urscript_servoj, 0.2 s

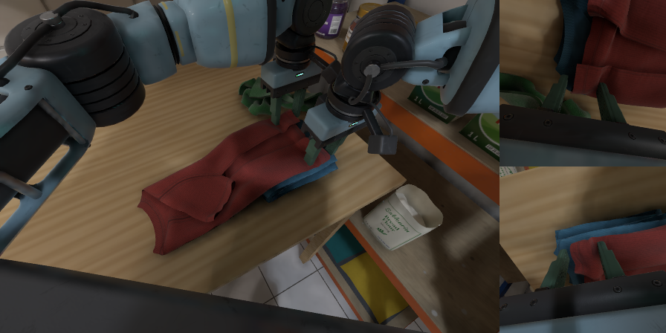R joints 142 27 -110 105 -77 72 -144, 498 -87 897, 6 5 -100, -61 79 0, 45. L joints 126 0 -91 54 97 -92 -88, 599 -13 897, -5 -3 -100, -61 79 1, 45. Torso joints 341. Base. Head 9 54. Camera 207 11 1231, 58 9 -81, 15 -99 0
servoj([2.4833, 0.4635, -1.9212, 1.8271, -1.3462, 1.2562, -2.5138]) # right
rq_move(151) # right
servoj([2.1921, 0.0061, -1.5923, 0.9508, 1.7017, -1.6031, -1.5430]) # left
rq_move(150) # left
set_torso([0.341])
set_base([0.000, 0.000, 0.0000])
set_head([0.1491, 0.9486])

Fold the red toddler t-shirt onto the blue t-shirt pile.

servoj([2.5108, 0.4653, -1.8989, 1.8239, -1.3216, 1.2930, -2.5189]) # right
rq_move(152) # right
servoj([2.2160, 0.0094, -1.5700, 0.9539, 1.7085, -1.6235, -1.5405]) # left
rq_move(151) # left
set_base([0.000, 0.000, -0.0003])
